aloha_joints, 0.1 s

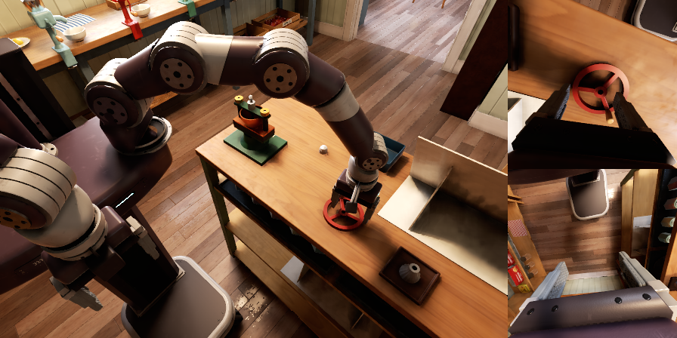R joints -38 3 22 121 0 34 38, 287 -9 265, 0 0 -100, 0 100 0, 94. L joints 36 65 17 62 0 35 59, 463 480 36, 0 1 -100, -100 -7 -1, 80. Torso joints 861. Base. Camera 579 22 693, -48 46 -75, 75 66 -7
[0.623, 1.126, 0.304, 1.086, -0.009, 0.615, 1.028, 0.85, -0.670, 0.052, 0.377, 2.114, 0.000, 0.600, 0.670, 1.00, 0.861, 0.000, 0.000, 0.000]

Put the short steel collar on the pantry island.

[0.665, 0.955, 0.350, 1.234, -0.007, 0.592, 0.923, 0.85, -0.671, 0.051, 0.377, 2.115, 0.000, 0.599, 0.671, 1.00, 0.861, 0.000, 0.000, 0.000]
